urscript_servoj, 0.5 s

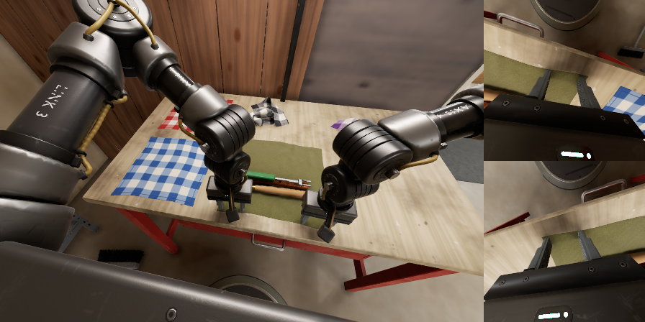R joints 103 18 -111 138 -69 -4 30, 353 -150 837, 0 0 -100, 6 100 0, 52. L joints 108 6 -116 131 -60 -1 35, 357 88 837, 0 0 -100, -8 100 0, 51. Torso joints 648. Base. Camera 125 14 1339, 63 12 -77, 18 -98 0
servoj([1.8063, 0.3219, -1.9445, 2.4074, -1.2083, -0.0637, 0.5190]) # right
rq_move(134) # right
servoj([1.8923, 0.1124, -2.0319, 2.2901, -1.0479, -0.0197, 0.6060]) # left
rq_move(137) # left
set_torso([0.648])
set_base([0.000, 0.000, 0.0000])

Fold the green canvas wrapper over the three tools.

servoj([1.7936, 0.3213, -1.9506, 2.4010, -1.2093, -0.0766, 0.5124]) # right
servoj([1.8830, 0.1101, -2.0366, 2.2855, -1.0483, -0.0283, 0.6026]) # left
set_base([0.000, 0.000, -0.0001])
